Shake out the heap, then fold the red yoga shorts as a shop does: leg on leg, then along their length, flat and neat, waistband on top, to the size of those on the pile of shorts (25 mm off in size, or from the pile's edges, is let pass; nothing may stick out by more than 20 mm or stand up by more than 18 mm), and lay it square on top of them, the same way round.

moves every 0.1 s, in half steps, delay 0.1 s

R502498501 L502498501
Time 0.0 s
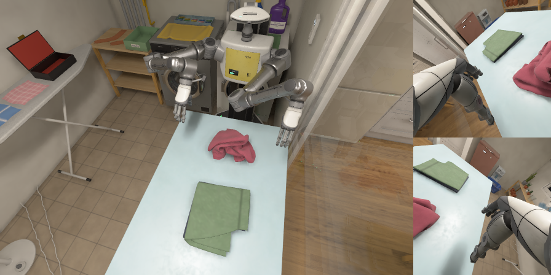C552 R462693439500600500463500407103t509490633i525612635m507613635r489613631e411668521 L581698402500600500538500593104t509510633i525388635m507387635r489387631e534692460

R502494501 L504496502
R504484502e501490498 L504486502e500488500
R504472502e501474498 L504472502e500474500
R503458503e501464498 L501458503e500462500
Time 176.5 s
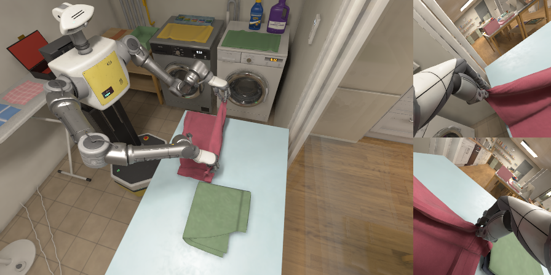C552 R493729376512599498597487480000t517540635i526555636m505557637r488552632e386651352 L512702472523597493407524527000t517459634i525445636m504447635r489449632e436722527

R474510506500496496500t505539481 L439538518498500490500t505463481
R473510508500494496500t505539481 L436540519498498490500t505463481
R473512508500494496500t505539481 L435542521498498490500t505463481
R472512510500494496500t505539481 L438544520496500490500t505463481
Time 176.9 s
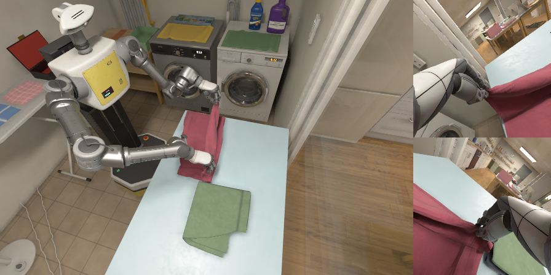C552 R489732377516599498597484484000t517540635i526555636m505557637r488552632e382652349 L500710475531595492409532526000t517459634i525445636m504447635r489449631e421732533

R472512510500494496500t505539481 L439546518496500490500t505463481e416532546
R470512509498494495500t505539481 L440548519496500490500t505463481
R471512507498494495500t505539481 L445548518498500488500t505463481
R473512508500494494500t505539481 L447548517496500488500t505463481
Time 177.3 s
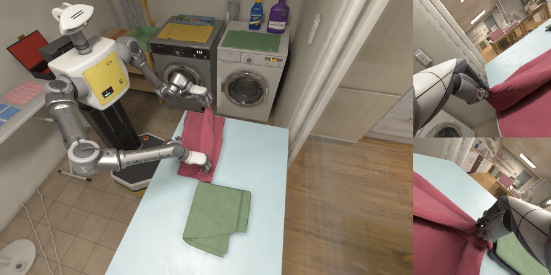C552 R483735379520598497597480488000t517540635i526555636m505557637r488552632e378654346 L487720479538592489411540524000t517459634i525445636m504447635r489449631e402739543

R475510507500494494500t505539481 L450548516496500490500t505463481
R475510509500496496500t505539481 L453548513496500490500t505463481
R476510510500496496500t505539481 L460544514498500490500t505463481
R480508507500496496500t505539481 L465542511498502490500t505463481
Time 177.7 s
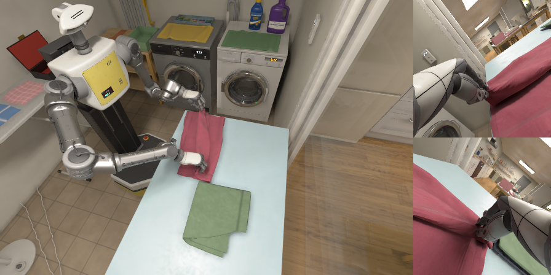C552 R478737380524597498597476492000t517540635i526555636m505557637r488552632e373657343 L477730482546588487415548523000t517459634i525445636m504447635r489449632e382742550

R481508505500496496500t505539481 L469538511498502490500t505463481
R482506508500496496500t505539481 L475534509497500492500t505463481
R485504505t505539481 L480524507498500495500t505463481
R492500503t505539481 L490512504t505463481
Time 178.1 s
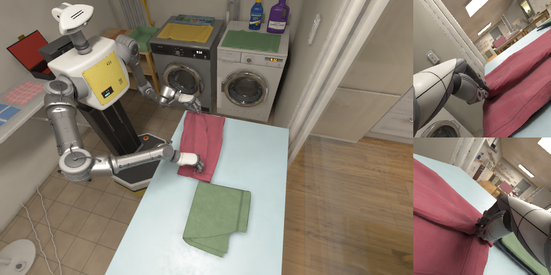C552 R474739382527596499596473495000t517540635i526555636m505557637r488552632e369660341 L471738484551585486419553523000t517458634i525445636m504447635r489449632e367741554

R497500501500498500500t505539481 Lt505463481
Rt505539481 Lt505463481
R499498502500500500500t505539481 Lt505463481
Rt505539481 Lt505463481
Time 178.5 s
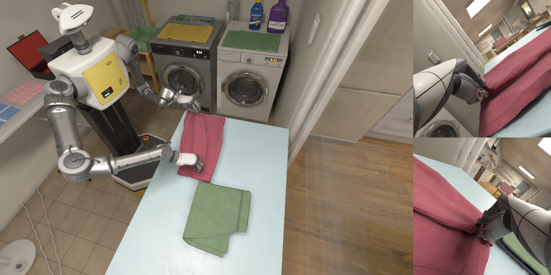C552 R474740382528596499596472496000t517540635i526555636m505557637r488552632e368661341 L470740485552584485419554523000t517458634i525445636m504447635r489449631e364741555

Rt504533485i495484492m501489494r500503500 Lt504469485i496518492m502507496r500497500
Rt501512494i498501498m502504497r500512501 L499498502501500503500t500491495i499500498m502492499r500488501
R497498501499500502500t498489499i500519500m501515499r500521500 L499498502502500505500t497513499i500483500m502478500r500477502
Rt497480500i500520500m499518499r500521500 L497496501502500505500t497520500i500479500r500476501
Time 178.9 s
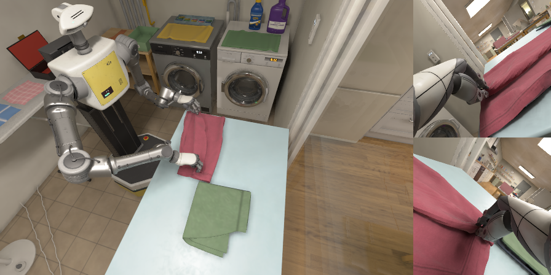C552 R473739382528596499596472496001t517541634i526557636m507559636r488556632e368661341 L470740485552584485419554523000t517458634i525444636m506444635r488444632e365741555

R497496501500500504500t496477501i499521500m499516500r501513499 L497496501501500507500t496523501i500480499m500483500r500486499
R497496503t498489500i499510499m500510499r500509499 L495496502501500507500t498511500i500488499m500491500r500492498e521500502
R494496504500500504500i499504500m500505500 L495496502502500510500i500495500
R492498503500500504500t500501500e508482501 L495496502504500510500t500499500m500499500
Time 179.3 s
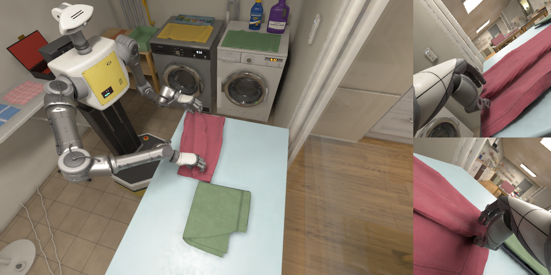C552 R473739382525597499597475496042t514520634i525580635m506579635r489577631e369659341 L469739485547587487416549524042t514479634i525421635m506421635r488421632e367741555

R492496503500500506500i500499500e508480501 L494496504504500512500
R487498505500500506500i500499500e509488504 L490496504504500517500i500501500
R481498509501500509500 L485496505505500519500
R475498509501500509500 L478496506506500522500
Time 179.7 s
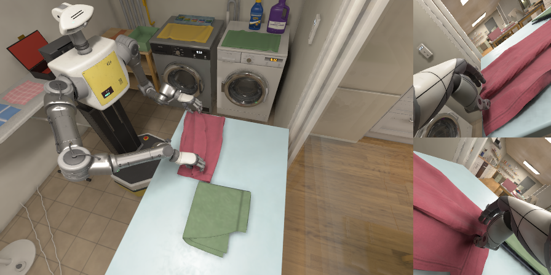C552 R471739383521598499598479495042t514521634i525580635m506581635r488580631e370656341 L468739485539591489412540525043t514479634i525419635m506420635r488419631e372741555

R470496509501500509500 L473496508506500522500
R467496512501500509500 L473494508507500520500
R466496514501500509500 L473496508505500515500
R469498513 L473496508502500510500
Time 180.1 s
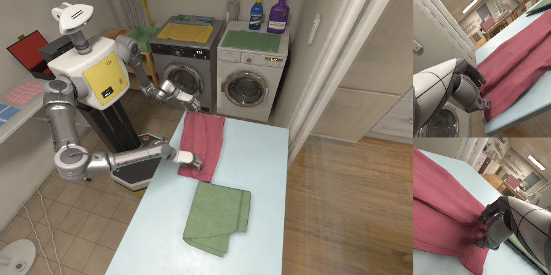C552 R465739384515599500599485495042t514521634i525580636m506581635r488580631e369653340 L462739487525597493407526526042t514479634i525420635m506420635r488419631e376742552

R469494511500500504500 L474492506502500505500
R471488512 L474488506
R474482511 L476484505
R475478509499500502500 L476480505
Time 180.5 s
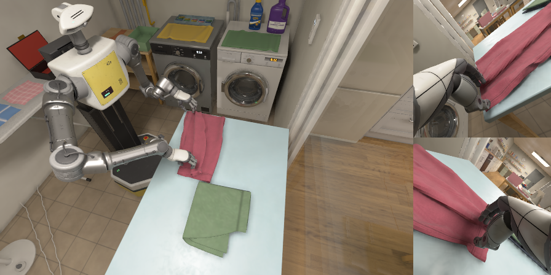C552 R459738387512599500599488495042t514521634i525580636m506581635r488580631e367652339 L457737488520598494406521527042t514479634i525420635m506420635r488419631e374742551

R476474510 L479478504e492504482
R478474511 L481476505e479508461
R482476508 L486478503e448510411
R482478506 L490484502e412502358
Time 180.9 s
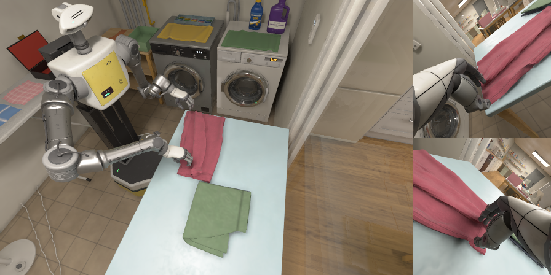C552 R454733388511599499599489495042t514521634i525580636m506581635r488580631e364649337 L452733489520598494406521527042t514479634i525420635m506420635r488419631e371743548

R487484505 L493494501e420492368
R493492501 Le461492432
hold
L500500504500498500500
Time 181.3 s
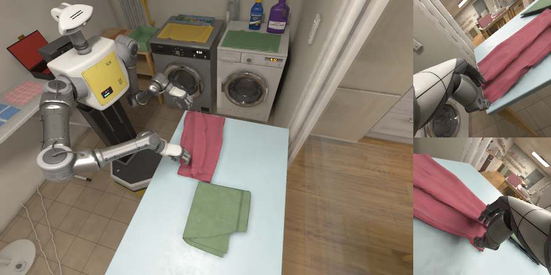C552 R452730389511599500599489495042t514521634i525580636m506581635r488580631e362647337 L451731489520598494406521527042t514479634i525420635m506420635r488419631e357742525

hold
Rr500501500 Lt500501500i500499500m500499500
R501496503501500503500t499496500i500504500m500504500r500504500 L504498495500506500500t499504500i500496500m500496500r500496500e522504509
R508494506500502504500t499493500i500507500m500507500r500508500 L515494489501514503500t499508500i500492500m500492500r500493500e556510527
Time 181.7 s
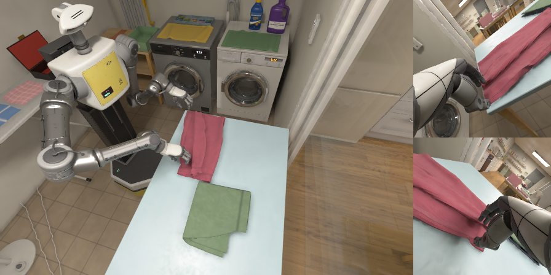C552 R452730389511599500599489495042t514521634i525580636m506581635r488581631e362647337 L451731489520598495406521526043t514479634i525420635m506419635r488419631e357742525

R516494509500502506500t498490500i500510500m500510500r500510500 L525490482501520503500t498510500i500490500m500490500r500490500e585510541
R518492508499502508500t498489500i500511500m500510500r500511500 L531490478500524504500t498511500i500489500m500490500r500489500e598506547
R518492508501504509500t498489500i500511500m500510500r500510500 L530490474502526505500t498511500i500490500m500490500r500489500e601502548
R519494506501504509500t498489500i500511500m500510500r500510500 L531490472502528505500t498510500i500490500m500490500r500489500e604494547
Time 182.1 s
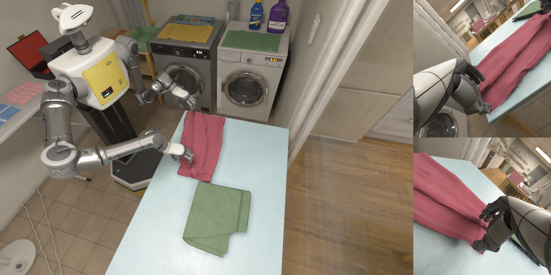C552 R454729390507600500600493494064t512511634i525591636m506591635r488592631e366645338 L456730485517598493410518538065t512489634i525408636m506408635r488408631e371744533

R518496508501504509500t498490500i500510500m500511500r500510500 L535490469502530505500t498510500i500490500m500489500r500490500e604488547
R518496508501504509500t498490500i500510500m500511500r500510500 L537492468500532504500t498510500i500489500m500489500r500490500e598484534
R520496508501504509500t498490499m500511500r500509500 L539492464500532504500t498510499m500489500r500491500e591480527
R520496508500504511500i500506500r500508500 L538494461502534505500i500495500r500493500e586476518
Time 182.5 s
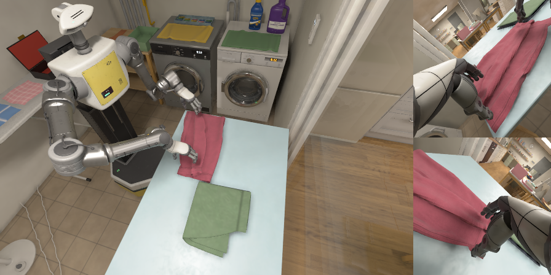C552 R458729391500600500600500491092t510497634i525606636m506605636r488606631e372644341 L463729478512599493419514557093t510503634i525394636m506394635r488394631e393742542

R518496508500504511500i500504499 L538496460503534503500i500497499e579474507
R518498509502504510500 L536498459503534503500
R518500509502502510500 L538500455503534503500
R518500508502502512500 L540504450503536503500
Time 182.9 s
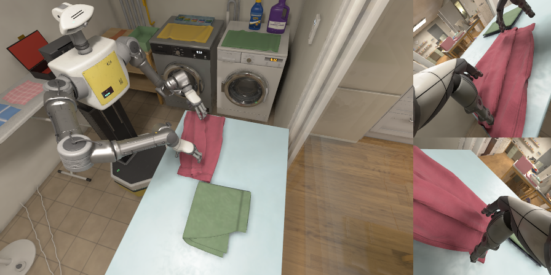C552 R463729393492600501599508488103t509490633i525610636m506612636r488613631e378643345 L471728470507600493435509576104t509510633i525392636m506387635r488387632e410737543

R517504507500502511500 L541510448503536503500
R516506509500504511500 L541514448503534503500
R513508510501502509500 L534516454504530502500
R510510506501502507500 L529516460504526502500
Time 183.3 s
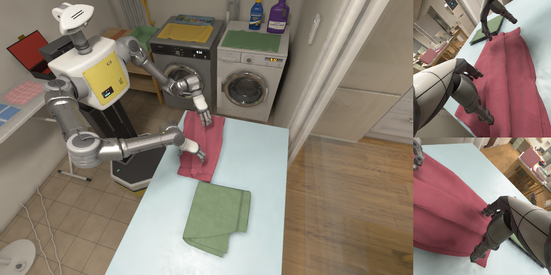C552 R466730394483599502598517486103t509490633i525609636m506612636r488613631e383644349 L479731459502600496456504590104t509510633i525393636m506387635r488387632e424730540

R507510505502502505500 L521518470502522501500
R506510502 L513518479500518500500
R503512503 L506520492500512500500
R501516503 L503520497498508499500
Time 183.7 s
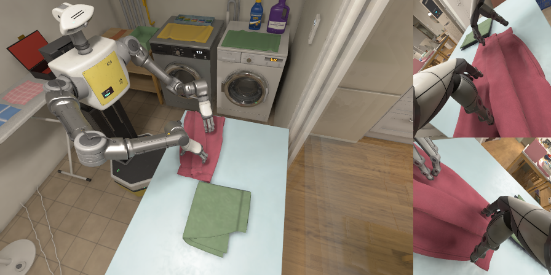C552 R468732395479598503597521485103t509490633i525609636m506612636r488613631e386646351 L485735453500600498472502596104t509510633i525393636m506387635r488387632e431726537

R500518500 L503520499498506499500
R498520499 L500520500500506500500
R498518499 L500520500
R498518499 L499518502
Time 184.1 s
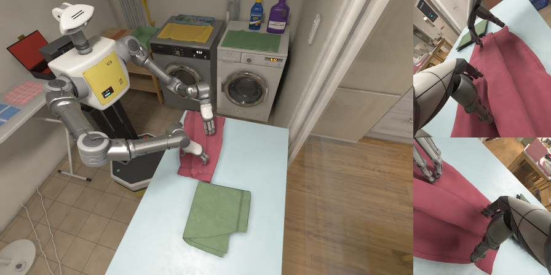C552 R469736395479598503597521485103t509490633i525609636m506612636r488613631e387649352 L485739452500600498477502597104t509510633i525393636m506387635r488387632e431726538

R493512501 L492512503500502500500
R481504503 L481504503e488508497
R473498502 L475500503
R471498503 L471498501499502497500
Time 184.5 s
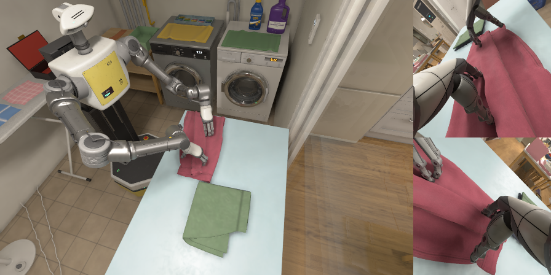C552 R468739395479598503597521485103t509490633i525609636m506612636r488613631e386650352 L484742453500600498479502598104t509510633i525393636m506387635r488387632e429727538

R473498502 L471498501
R473498502 L473498502500502500500
R473498502 L473498502
R473498502 L473498502500502500500
